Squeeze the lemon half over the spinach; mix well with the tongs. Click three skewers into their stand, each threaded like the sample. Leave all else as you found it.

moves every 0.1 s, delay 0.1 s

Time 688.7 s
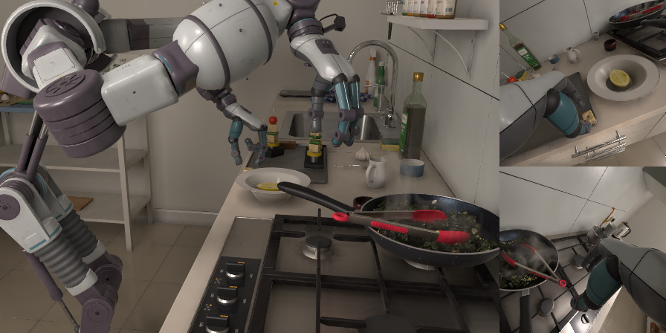C519 R538556461496600498539500408076t521510653i530606655m505606655e432544443 L503610586498598483401500511021t522470653i523414655m508446593e474523709

L499508500
L499502500
hold
hold
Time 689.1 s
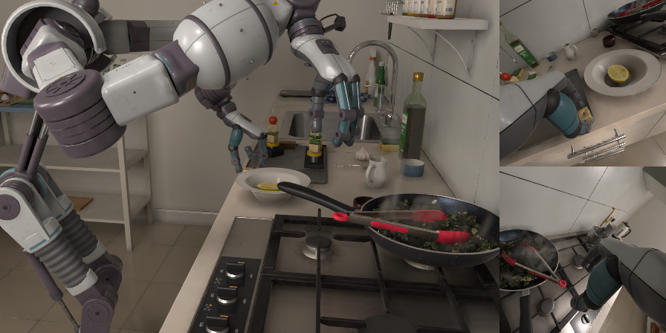C519 R538556461496600498539500408076t521510653i530606655m505606655e432544443 L503615585498598483401500511021t522470653i523414655m508446593e474526708

Lt500496500i500503500
Lt500495500i500504500
Lt500495500i500504500
L500500500t499496500i500504500
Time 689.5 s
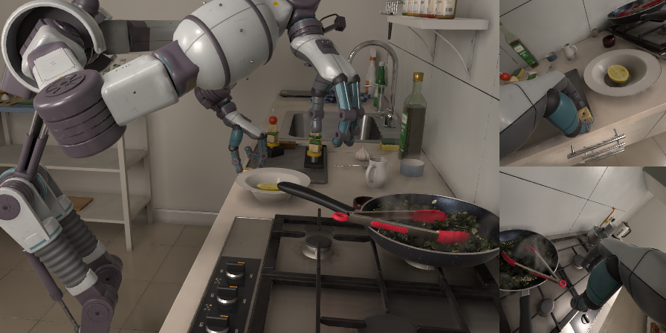C519 R538556461496600498539500408076t521510653i530606655m505606655e432544443 L503615585498598483401500511015t522467653i523416655m508446593e474526708

Lt500496500i501504500
Lt500500499i500501500
Lt500497499i500503499m500500499
Lt501493498i501507498m500501496
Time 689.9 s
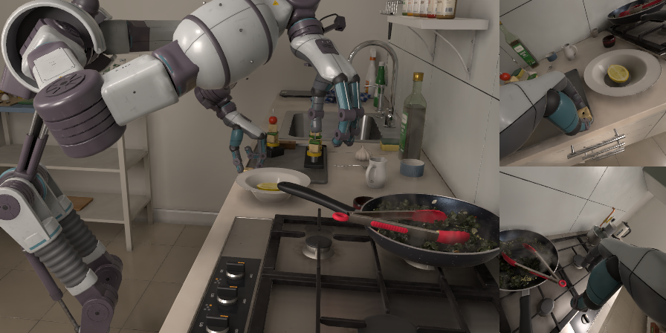C519 R538556461496600498539500408076t521510653i530606655m505606655e432544443 L503615585498598483401500511013t521465653i523418655m508446593e474526708

Lt501491498i501509498
Li501508498m500500496
Lm500500496
Lm500500496
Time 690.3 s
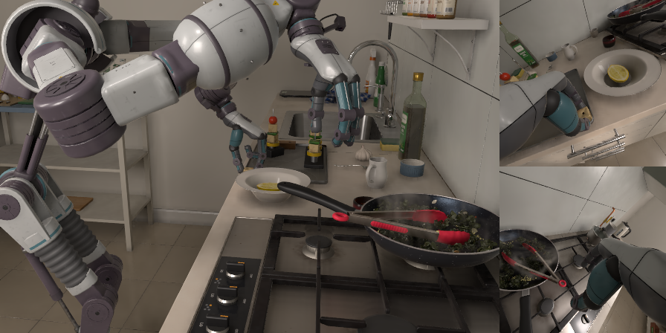C519 R538556461496600498539500408076t521510653i530606655m505606655e432544443 L503615585498598483401500511011t521464653i523420654m508446588e474526708

Lm500500496
Lm500500496
hold
Lm500500496
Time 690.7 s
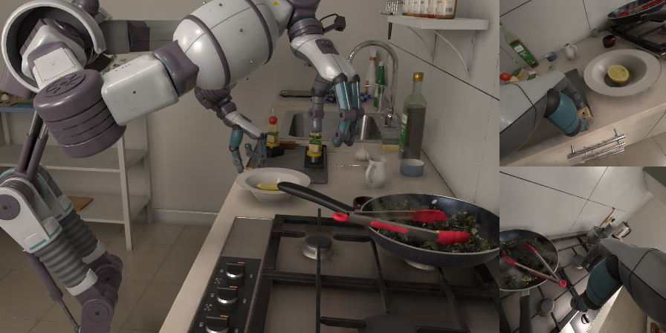C519 R538556461496600498539500408076t521510653i530606655m505606655e432544443 L503615585498598483401500511011t521464653i523420654m509446583e474526708

hold
hold
Lm500499498
L501498500
